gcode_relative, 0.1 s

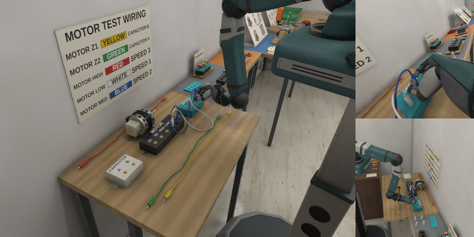R 547 -5 920, 76 51 -40, 57 -82 5, 1, tips 18 34 106, 18 57 108, 6 45 63. Camera -113 794 1492, 57 -60 -56, -72 -69 0

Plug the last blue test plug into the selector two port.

G91 G1 X-1.0 Y-0.3 Z-2.3 A-0.7 B1.4 C0.2 S0.2
